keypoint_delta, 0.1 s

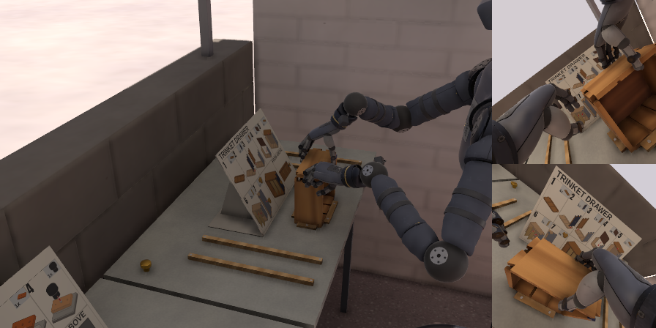R 216 764 1547, -2 100 -7, -95 0 33, 85, tips 15 -2 125, 21 98 126, 4 97 125, -12 96 122, -27 95 107. L 186 775 1383, -40 85 35, 69 53 -49, 26, tips 15 -26 124, 24 -68 125, 6 -67 126, -10 -40 66, -21 -40 59. Base. Camera 946, -1 45 89, 100 3 0

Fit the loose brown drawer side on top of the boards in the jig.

R500504500485500505514500495t500536499i500486502m500488500r500493501l500501500 L500500500504502498497497503t500500500i500500500m500501500r500500499l500500500 B500500500
